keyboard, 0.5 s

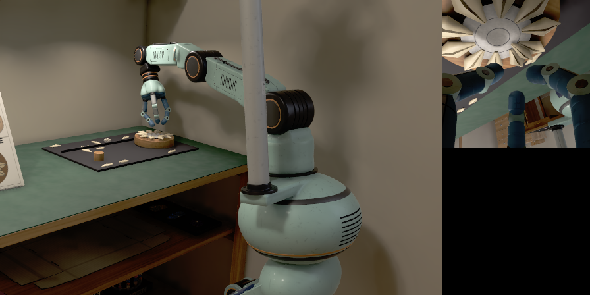R -193 420 1895, 26 86 -44, 84 -42 -34, 26, tips 0 -23 148, 17 10 146, -17 10 146. Base. Camera 518, 2 25 97, 100 -9 0

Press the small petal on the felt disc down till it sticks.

> r3 s1 x2
